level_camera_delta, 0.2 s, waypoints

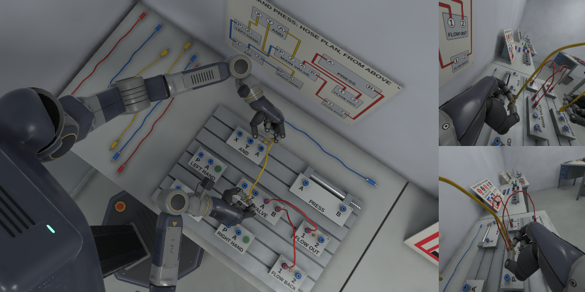R 85 1088 72, 59 65 48, 64 -1 -77, 2, tips 18 34 106, 18 58 109, 7 45 63, -10 43 56, -22 42 51. L 139 1080 231, -11 59 -80, -99 2 15, 2, tips 19 -34 106, 19 -58 107, 6 -45 63, -10 -43 56, -22 -42 51. Base. Camera 1237, 0 98 20, 100 0 0

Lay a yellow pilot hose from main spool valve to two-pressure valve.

R523531513499500503498t501508496i502491494m500500500r500500501l500500500 L500539499498500502498t501491495i501509495m500501500r500500500l500500500 B500500500
